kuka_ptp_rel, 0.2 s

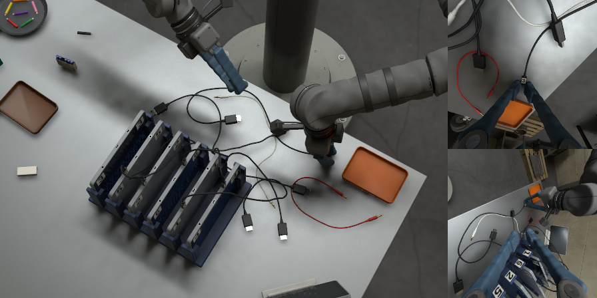R joints 102 41 -109 119 -104 34 -83, 495 22 1015, 23 70 -68, 31 61 73, 17. L joints 86 42 -102 100 -134 106 -56, 519 253 865, -2 21 -98, -99 -14 -1, 9. Camera 1143 287 2444, -33 -15 -93, -37 93 -2

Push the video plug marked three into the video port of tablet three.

L: PTP_REL {A1 0.17, A2 0.10, A3 0.01, A4 0.23, A5 0.04, A6 0.16, A7 0.02}
L: GRIP(0.0)
